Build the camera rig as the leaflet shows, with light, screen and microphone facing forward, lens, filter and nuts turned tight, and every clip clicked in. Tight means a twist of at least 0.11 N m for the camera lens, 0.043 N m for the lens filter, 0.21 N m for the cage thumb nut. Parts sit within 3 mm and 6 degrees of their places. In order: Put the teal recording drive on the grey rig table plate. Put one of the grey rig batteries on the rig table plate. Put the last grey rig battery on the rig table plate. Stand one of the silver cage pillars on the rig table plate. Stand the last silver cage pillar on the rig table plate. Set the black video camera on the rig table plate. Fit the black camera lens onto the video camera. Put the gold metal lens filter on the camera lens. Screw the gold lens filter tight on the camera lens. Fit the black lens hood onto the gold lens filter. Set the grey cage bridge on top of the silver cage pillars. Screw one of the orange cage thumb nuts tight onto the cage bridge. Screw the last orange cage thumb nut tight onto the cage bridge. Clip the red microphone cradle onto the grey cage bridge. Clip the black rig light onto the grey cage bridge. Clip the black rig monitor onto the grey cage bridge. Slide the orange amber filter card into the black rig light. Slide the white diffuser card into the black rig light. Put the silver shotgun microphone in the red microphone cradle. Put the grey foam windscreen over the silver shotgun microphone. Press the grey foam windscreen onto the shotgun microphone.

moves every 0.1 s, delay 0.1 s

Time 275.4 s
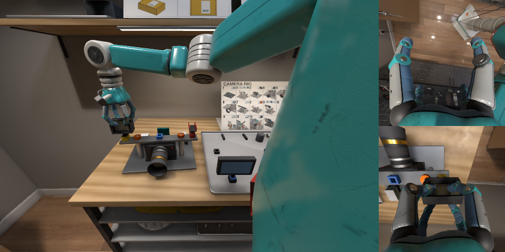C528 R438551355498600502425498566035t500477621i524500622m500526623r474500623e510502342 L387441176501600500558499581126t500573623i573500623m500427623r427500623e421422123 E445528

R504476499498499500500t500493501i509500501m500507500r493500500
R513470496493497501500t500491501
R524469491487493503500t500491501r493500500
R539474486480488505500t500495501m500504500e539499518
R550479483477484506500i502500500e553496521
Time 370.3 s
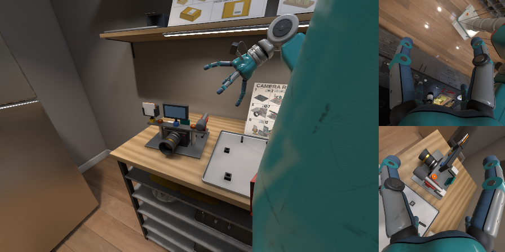C528 R529524369434572523533500594126t500412614i587500614m500587614r413500614e592534311 L387441176501600500558499581126t500573623i573500623m500427623r427500623e421422124 E445528

hold
hold
hold
hold
hold
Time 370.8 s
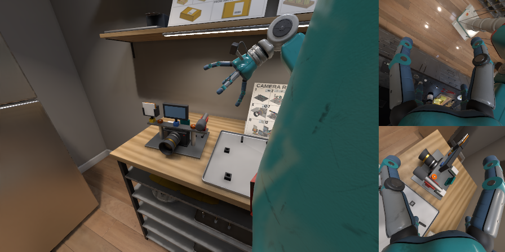C528 R529524369434572523533500594126t500412614i587500614m500587614r413500614e592534311 L387441176501600500558499581126t500573623i573500623m500427623r427500623e421422124 E445528

done
